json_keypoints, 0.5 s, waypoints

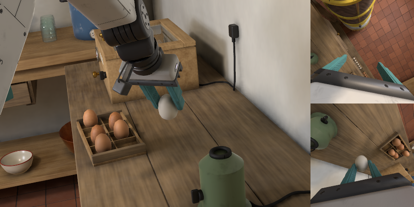R 785 -5 195, 57 11 -81, -19 98 1, 42. L 539 262 283, 0 0 -100, 0 100 0, 110. Camera -31 -561 589, 75 54 -37, 55 -83 -11
{"right": {"points": [716.4, -18.6, 293.1, 790.6, -35.4, 195.3, 779.0, 25.3, 195.6]}, "left": {"points": [539.1, 262.7, 403.0, 538.7, 327.5, 282.9, 538.7, 197.5, 283.2]}}

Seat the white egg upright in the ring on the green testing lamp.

{"right": {"points": [670.7, -129.5, 303.9, 744.1, -145.3, 205.8, 733.0, -87.0, 206.0]}, "left": {"points": [538.7, 262.1, 403.2, 538.6, 327.1, 283.2, 538.6, 197.1, 283.2]}}
